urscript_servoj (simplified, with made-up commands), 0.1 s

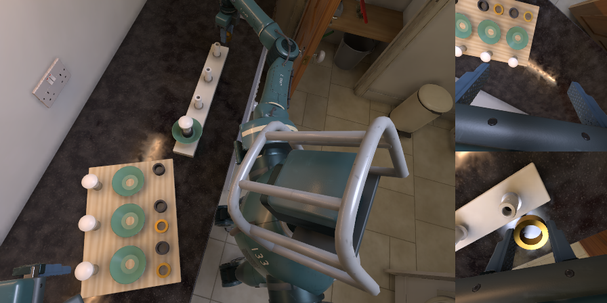R joints 93 115 -81 58 -99 99 -21, 73 -784 132, -2 -2 -100, -60 -80 3, 43. L joints 152 5 -135 51 -24 110 -148, 447 102 476, 0 0 -100, 0 100 0, 110. Torso joints 421. Base. Camera 227 49 903, -11 -38 -92, -99 12 7
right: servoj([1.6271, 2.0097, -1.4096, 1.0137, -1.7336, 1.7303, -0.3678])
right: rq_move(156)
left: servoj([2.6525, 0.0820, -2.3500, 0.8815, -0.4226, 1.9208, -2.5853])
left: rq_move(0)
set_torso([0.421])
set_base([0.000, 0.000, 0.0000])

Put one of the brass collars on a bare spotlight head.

right: servoj([1.6274, 2.0044, -1.4149, 1.0179, -1.7302, 1.7272, -0.3579])
right: rq_move(170)
set_base([0.000, 0.000, -0.0001])
